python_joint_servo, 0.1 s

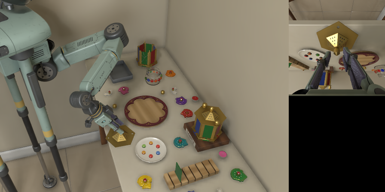R joints 26 109 94 137 105 98 45, 324 -397 840, 50 -28 -82, 47 88 -1, 36. Torso joints 605. Base. Camera -213 -1068 1775, 54 52 -66, 70 -71 2
arm.servo_j([0.458, 1.910, 1.647, 2.391, 1.836, 1.702, 0.777])
arm.gripper.move(0.036)
torso.move(0.605)
base.move(0.000, 0.000, 0.000)

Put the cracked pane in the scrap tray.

arm.servo_j([0.374, 1.932, 1.548, 2.395, 1.754, 1.707, 0.788])
arm.gripper.move(0.033)
